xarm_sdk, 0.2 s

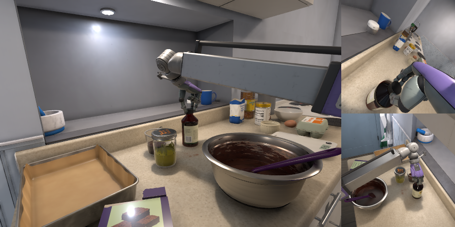R 589 581 1075, 1 0 -100, 67 -74 1, 25, tips 16 27 121, 24 68 123, 6 67 122, -8 28 64, -17 31 56. Camera -147 538 1221, 96 17 -21, 16 -99 -5
arm.set_servo_cartesian([588.7, 580.8, 1074.5, 179.7, -0.3, 42.4])
arm.set_gripper_position(231)
arm.move_thumb(15.8, 27.1, 121.3)
arm.move_index(24.4, 68.0, 122.8)
arm.move_middle(6.2, 66.8, 122.0)
arm.move_ring(-7.6, 28.3, 63.7)
arm.move_little(-16.8, 31.2, 56.0)

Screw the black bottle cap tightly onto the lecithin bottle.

arm.set_servo_cartesian([588.4, 580.9, 1073.6, 180.0, 0.0, 44.1])
arm.set_gripper_position(97)
arm.move_thumb(17.3, 40.6, 117.3)
arm.move_index(22.9, 61.5, 121.3)
arm.move_middle(6.2, 60.8, 120.5)
arm.move_ring(-7.8, 28.5, 62.2)
arm.move_little(-16.5, 31.1, 57.1)
